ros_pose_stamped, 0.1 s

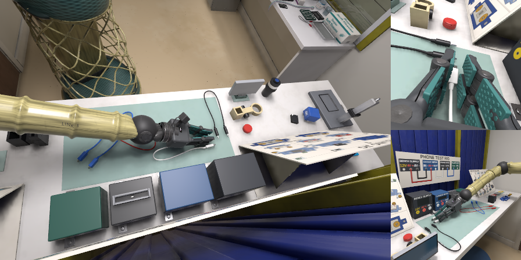R 910 -75 831, 59 73 -36, 78 -63 0, 15. Base. Camera 980 -389 1426, -17 45 -88, 73 65 20
pose: {position: {x: 0.9098, y: -0.0752, z: 0.8309}, orientation: {x: -0.744, y: -0.356, z: -0.510, w: 0.244}}
gripper: {position: 0.0149}
base: {forward: 0.0000, left: 0.0000, turn_left: 0.000}

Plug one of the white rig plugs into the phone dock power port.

pose: {position: {x: 0.9102, y: -0.0746, z: 0.8286}, orientation: {x: -0.746, y: -0.357, z: -0.507, w: 0.242}}
gripper: {position: 0.0071}
